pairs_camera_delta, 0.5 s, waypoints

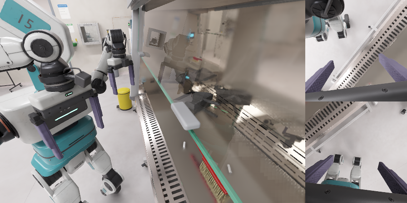R -213 108 425, 5 87 49, -53 44 -72, 128. L -156 -78 785, 5 87 49, 53 -44 72, 128. Camera 629, -5 -87 -49

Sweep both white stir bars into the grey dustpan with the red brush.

R: position x=+2 y=+43 z=+25 | L: position x=+2 y=+43 z=+25 rotation rx=+0.1 ry=+0.0 rz=+0.0
